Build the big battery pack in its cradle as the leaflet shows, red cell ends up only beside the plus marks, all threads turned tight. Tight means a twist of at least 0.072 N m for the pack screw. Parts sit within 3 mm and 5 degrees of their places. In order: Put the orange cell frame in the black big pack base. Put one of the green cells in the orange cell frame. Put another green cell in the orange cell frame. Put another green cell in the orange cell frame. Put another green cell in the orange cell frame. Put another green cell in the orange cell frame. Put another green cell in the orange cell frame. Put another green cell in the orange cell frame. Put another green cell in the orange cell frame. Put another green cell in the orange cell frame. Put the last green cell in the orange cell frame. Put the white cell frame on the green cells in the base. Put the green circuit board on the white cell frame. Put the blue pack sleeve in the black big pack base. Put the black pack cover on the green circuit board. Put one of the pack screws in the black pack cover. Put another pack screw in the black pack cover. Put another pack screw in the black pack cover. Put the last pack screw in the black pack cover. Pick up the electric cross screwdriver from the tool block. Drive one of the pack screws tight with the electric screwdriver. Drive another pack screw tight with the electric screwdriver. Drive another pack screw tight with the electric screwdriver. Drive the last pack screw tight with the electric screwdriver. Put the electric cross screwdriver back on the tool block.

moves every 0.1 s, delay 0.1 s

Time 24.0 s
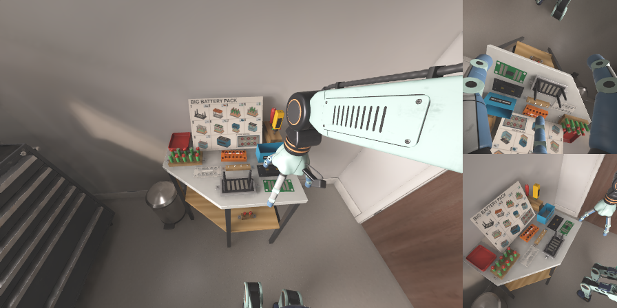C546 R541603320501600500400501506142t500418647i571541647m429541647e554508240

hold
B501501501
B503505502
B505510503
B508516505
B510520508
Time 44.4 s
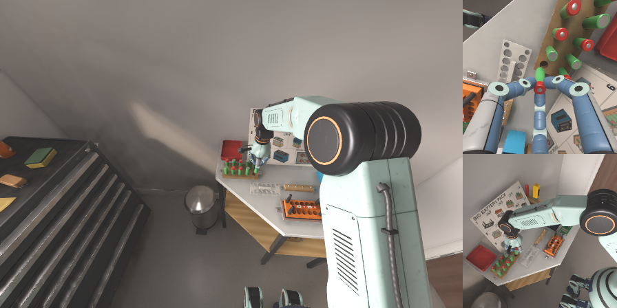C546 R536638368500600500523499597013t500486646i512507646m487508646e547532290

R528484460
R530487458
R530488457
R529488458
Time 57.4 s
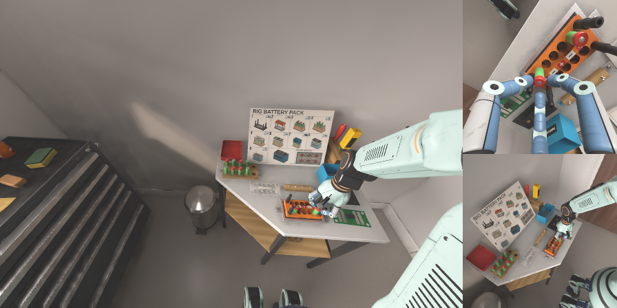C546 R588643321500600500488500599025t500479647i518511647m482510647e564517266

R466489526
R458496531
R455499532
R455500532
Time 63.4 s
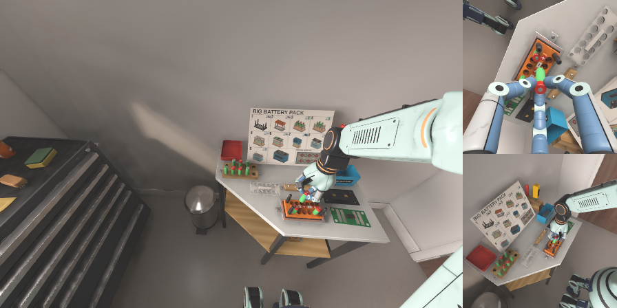C546 R576632323499600501505499600013t500486646i513507646m487507646e558513258

R512529492499501499500
R504525497
R501518499
R500510500
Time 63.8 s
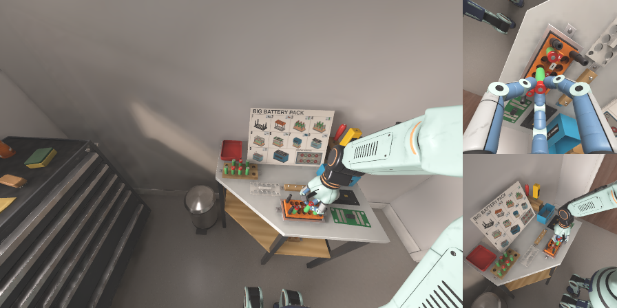C546 R579643320500600500506500600013t500486646i513507646m487507646e561516264

hold
hold
Rm512495494
hold
R500502500
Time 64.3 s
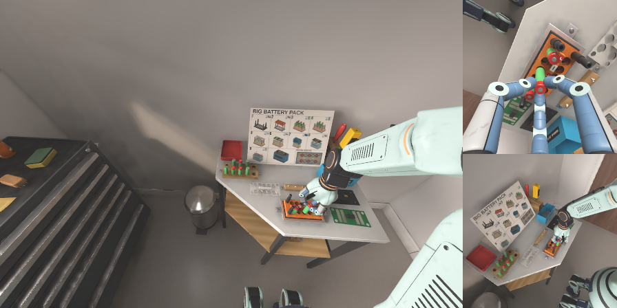C546 R579644320500600500506500600013t500486646i513507646m487508646e561516265

R500505500
R500506500
R500505500
R500505500
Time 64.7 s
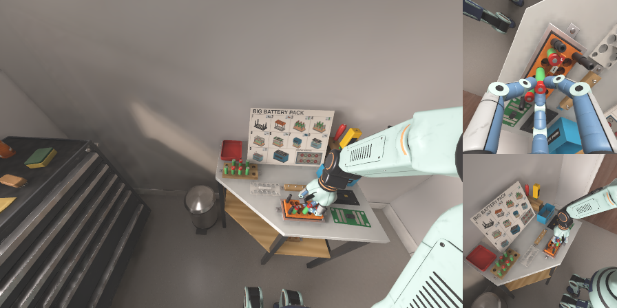C546 R579646320500600500506500600013t500486646i513507646m487508646e561517267

R500506500
R500506500
R500505500
R500505500
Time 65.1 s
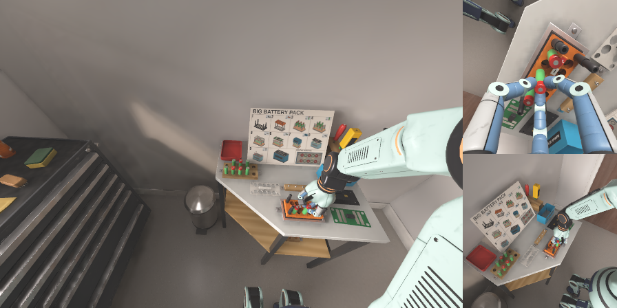C546 R579648320500600500506500600013t500486646i513507646m487508646e562518269

R500505500
R500504500
R500503500t500504498i494497497m507497497
Rt500501500i499500500m501500500
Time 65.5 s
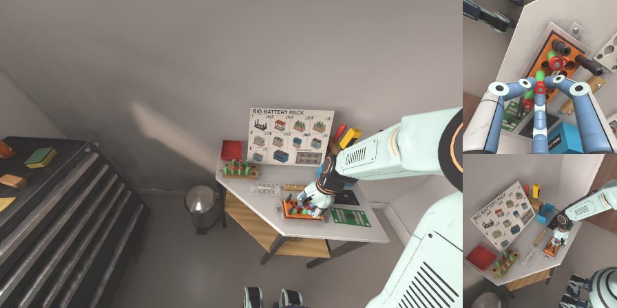C546 R579650320500600500506500600013t500486646i513507646m487508646e562518270

Rt500498500i502501500m498501500
Rt500496500i503502500m497502500
Rm497502499
Rt500497500i502501500
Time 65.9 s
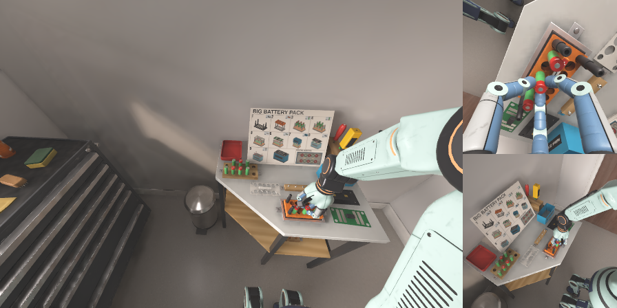C546 R579650320500600500506500600019t500483646i516509647m485509647e562519270

Rt500498500m498501500
Rt500498500i501501500
hold
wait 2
R499489500
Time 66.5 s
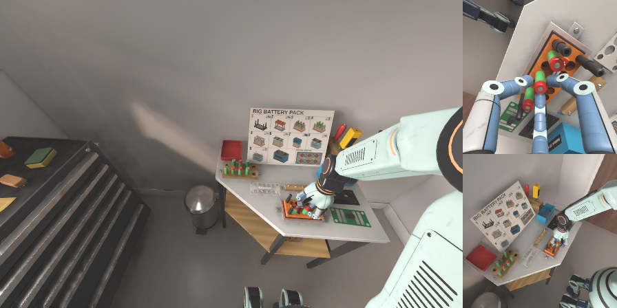C546 R579650320500600500506500600024t500480646i518510647m483510646e562518270

R497478502t500499500i501501500m499500500
R489474509
R479475517m499500500
R469483526
